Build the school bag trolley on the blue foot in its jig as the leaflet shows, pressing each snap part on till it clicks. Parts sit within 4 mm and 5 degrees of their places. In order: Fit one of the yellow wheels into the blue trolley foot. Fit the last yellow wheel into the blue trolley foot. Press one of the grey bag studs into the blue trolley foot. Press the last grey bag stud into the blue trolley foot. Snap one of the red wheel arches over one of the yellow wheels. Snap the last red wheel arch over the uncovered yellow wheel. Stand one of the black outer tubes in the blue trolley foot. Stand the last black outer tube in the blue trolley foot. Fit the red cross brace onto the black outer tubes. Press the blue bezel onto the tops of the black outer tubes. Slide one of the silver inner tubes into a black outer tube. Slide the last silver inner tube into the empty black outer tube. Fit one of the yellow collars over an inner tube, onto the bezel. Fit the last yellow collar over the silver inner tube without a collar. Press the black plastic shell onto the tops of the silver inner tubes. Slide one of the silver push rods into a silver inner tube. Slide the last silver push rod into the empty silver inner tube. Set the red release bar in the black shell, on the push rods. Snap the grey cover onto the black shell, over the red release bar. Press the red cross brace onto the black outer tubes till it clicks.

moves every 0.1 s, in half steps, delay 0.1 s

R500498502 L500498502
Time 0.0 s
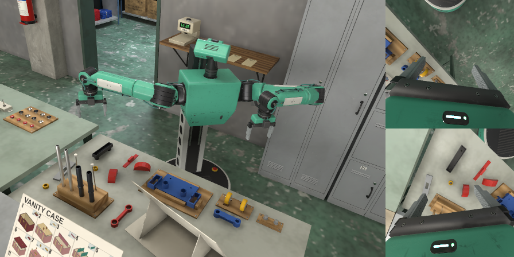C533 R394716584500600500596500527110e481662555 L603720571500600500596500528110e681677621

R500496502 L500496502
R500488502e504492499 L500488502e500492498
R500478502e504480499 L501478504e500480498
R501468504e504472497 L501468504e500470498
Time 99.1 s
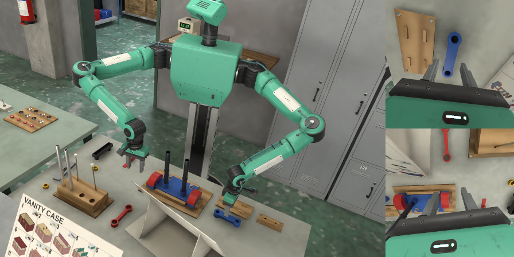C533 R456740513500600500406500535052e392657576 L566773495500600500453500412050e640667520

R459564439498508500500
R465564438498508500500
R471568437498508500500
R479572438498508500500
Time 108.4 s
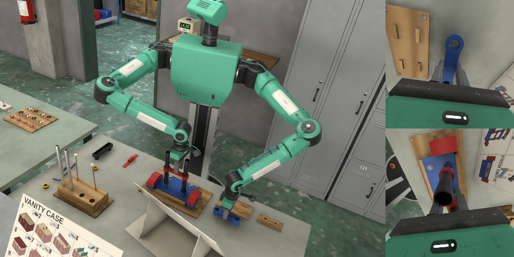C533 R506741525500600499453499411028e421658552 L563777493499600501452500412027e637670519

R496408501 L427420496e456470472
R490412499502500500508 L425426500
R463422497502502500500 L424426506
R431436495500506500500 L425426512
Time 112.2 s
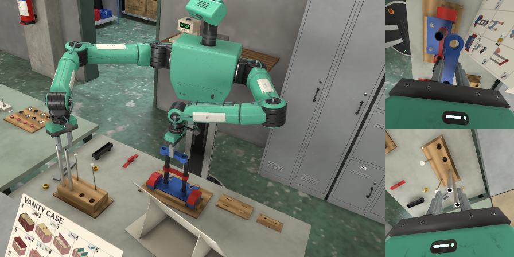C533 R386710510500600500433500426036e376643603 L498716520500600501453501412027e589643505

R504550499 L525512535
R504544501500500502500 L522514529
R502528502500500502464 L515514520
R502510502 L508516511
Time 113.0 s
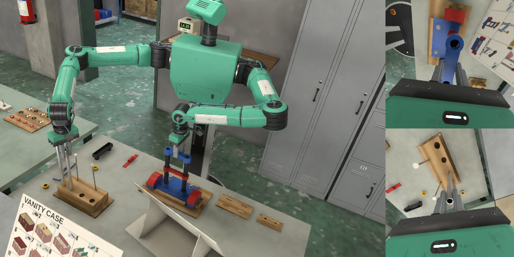C533 R386721510499600500432499427015e377647602 L503722527500600501453501412027e591646505

hold
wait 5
R502494502 L502508502
L502516502
L502520502
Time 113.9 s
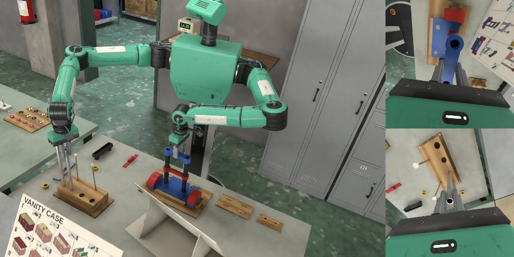C533 R386721510499600500432499427015e377647602 L503723527500600501453501412027e591647505

L502520502
L502520502
L502528502
R502500500
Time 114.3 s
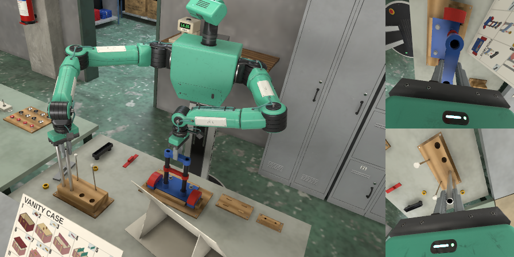C533 R386720510499600500432499427015e377647601 L503725527499600501453500412027e591649505

L502528502
hold
hold
L502510502
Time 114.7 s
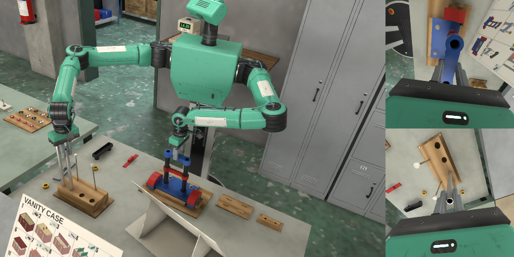C533 R386721510499600500432499427015e377647601 L503726527499600500453500412027e591649505

L502496502
L502492502
hold
hold
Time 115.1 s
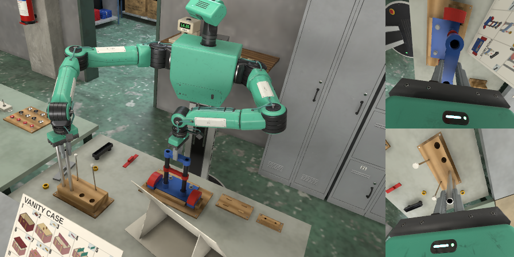C533 R386721509499600500432500427015e377647601 L502726527500600501453501412027e591649505

R503466506 L503496504
R503438504 L502500502500500500515
R504424501
R510424499
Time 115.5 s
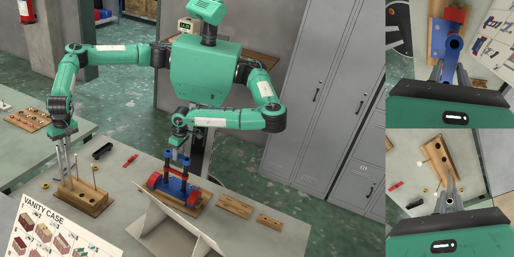C533 R386712510499600500432499427015e376645603 L502726527499600501453500412041e591649505

R533424491
R560428484e514470472 L504494501
R580434481e519468463 L506468501
R591442483e519474465 L514442502500498502518
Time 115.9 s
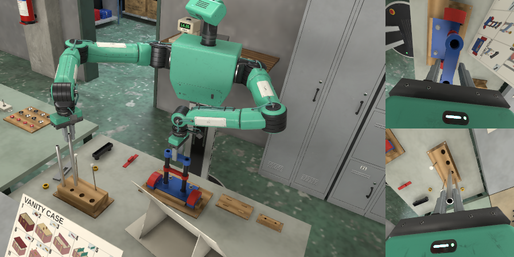C533 R394697507499600500432499427015e377639601 L503724527500600501453501412042e591649505

R593450489e521476463 L543442504
R596454491 L573458504
R598454492 L591484503e586486512
R600454494 L597508503
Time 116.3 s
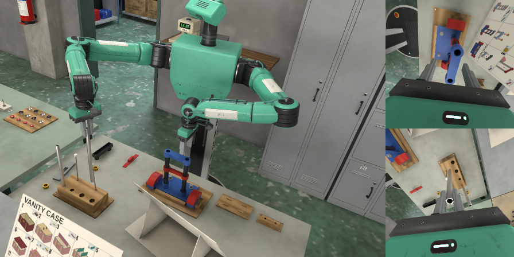C533 R414686504499600500432499427015e381633593 L514714527499600501454500411060e601643505

R599456498 L597520503
R597460501 L596526505
R597458503 L594530505
R598458507e537472459 L594530505e590512538
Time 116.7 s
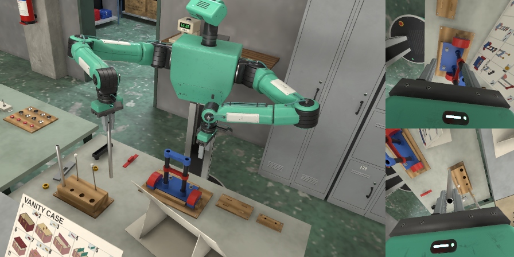C533 R436677504499600500432499427015e387628585 L535719528499600501454500411060e623644510

R596460509e539470460 L593530503e589508542
R598460511e541472460 L593530503
R599460513e545476457 L593530503
R597462513e547474459 L589528504
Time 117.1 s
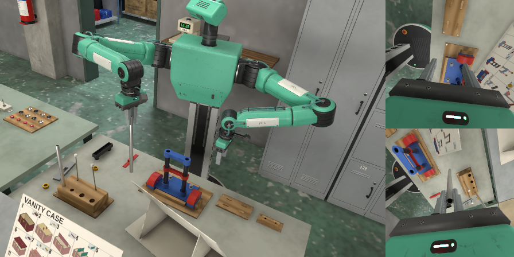C533 R457669505499600500432499427015e395622577 L555726528499600501454500411060e643647520

R595462517e549474461 L577520505
R596462521500500498500e550472465 L557512504
R594464523 L529506502
R594466523 L506500503
